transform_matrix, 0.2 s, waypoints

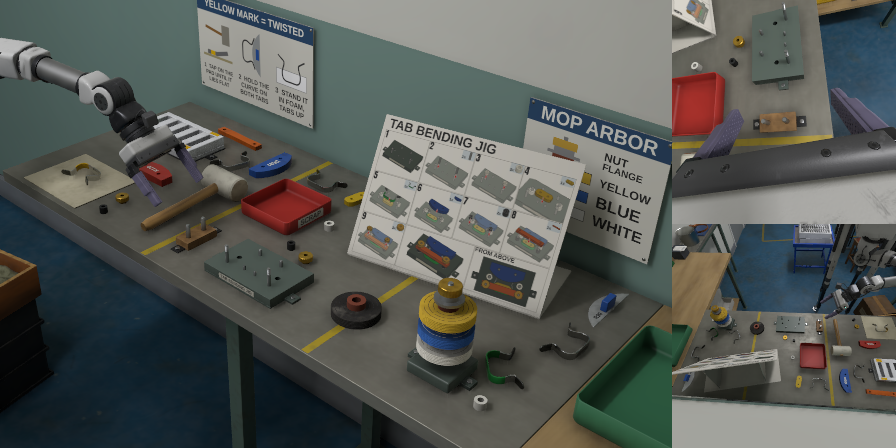R 651 -193 941, 22 -66 -72, -96 -29 -2, 110. Base. Camera -86 -1633 1816, 54 67 -52, 79 -62 2
matrix: 0.192 -0.957 0.219 0.651 -0.692 -0.290 -0.661 -0.193 0.696 -0.025 -0.717 0.941; gripper: 0.110
base: 0.000 0.000 0.000

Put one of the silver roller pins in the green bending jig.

matrix: 0.231 -0.945 0.231 0.657 -0.669 -0.327 -0.667 -0.185 0.706 0.000 -0.708 0.922
